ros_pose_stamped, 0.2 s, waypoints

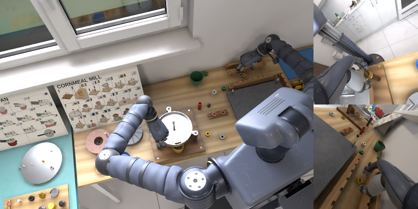R 544 -411 47, 0 0 -100, 26 97 0, 36, tips 15 22 124, 24 73 125, 7 72 125, -10 40 66, -22 39 59. L 398 223 122, 0 0 -100, 100 6 0, 34, tips 15 -22 124, 24 -71 125, 6 -71 125, -10 -41 66, -21 -39 59. Base. Camera -47 341 1307, 46 -15 -88, -46 -88 -9
right_pose: {position: {x: 0.5439, y: -0.4109, z: 0.0473}, orientation: {x: -0.129, y: -0.992, z: -0.002, w: 0.001}}
right_gripper: {position: 0.0356}
right_thumb: {thumb_x: 0.0151, thumb_y: 0.0217, thumb_z: 0.1241}
right_index: {index_x: 0.0239, index_y: 0.0725, index_z: 0.1253}
right_middle: {middle_x: 0.0067, middle_y: 0.0720, middle_z: 0.1255}
right_ring: {ring_x: -0.0096, ring_y: 0.0404, ring_z: 0.0659}
right_little: {little_x: -0.0216, little_y: 0.0392, little_z: 0.0593}
left_pose: {position: {x: 0.3983, y: 0.2228, z: 0.1217}, orientation: {x: -0.687, y: -0.727, z: -0.001, w: 0.001}}
left_gripper: {position: 0.0336}
left_thumb: {thumb_x: 0.0145, thumb_y: -0.0224, thumb_z: 0.1239}
left_index: {index_x: 0.0240, index_y: -0.0709, index_z: 0.1251}
left_middle: {middle_x: 0.0064, middle_y: -0.0711, middle_z: 0.1255}
left_ring: {ring_x: -0.0101, ring_y: -0.0407, ring_z: 0.0656}
left_little: {little_x: -0.0215, little_y: -0.0390, little_z: 0.0595}
base: {forward: 0.0000, left: 0.0000, turn_left: 0.000}

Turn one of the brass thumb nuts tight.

right_pose: {position: {x: 0.5437, y: -0.4105, z: 0.0476}, orientation: {x: -0.129, y: -0.992, z: -0.002, w: 0.000}}
right_gripper: {position: 0.0359}
right_thumb: {thumb_x: 0.0153, thumb_y: 0.0214, thumb_z: 0.1241}
right_index: {index_x: 0.0238, index_y: 0.0728, index_z: 0.1256}
right_middle: {middle_x: 0.0067, middle_y: 0.0722, middle_z: 0.1255}
right_ring: {ring_x: -0.0096, ring_y: 0.0404, ring_z: 0.0661}
right_little: {little_x: -0.0215, little_y: 0.0392, little_z: 0.0594}
left_pose: {position: {x: 0.3973, y: 0.2236, z: 0.1216}, orientation: {x: -0.502, y: -0.865, z: 0.000, w: 0.001}}
left_thumb: {thumb_x: 0.0147, thumb_y: -0.0225, thumb_z: 0.1239}
left_index: {index_x: 0.0240, index_y: -0.0712, index_z: 0.1251}
left_middle: {middle_x: 0.0064, middle_y: -0.0710, middle_z: 0.1250}
left_ring: {ring_x: -0.0101, ring_y: -0.0406, ring_z: 0.0657}
left_little: {little_x: -0.0210, little_y: -0.0391, little_z: 0.0589}
base: {forward: 0.0001, left: 0.0000, turn_left: 0.000}
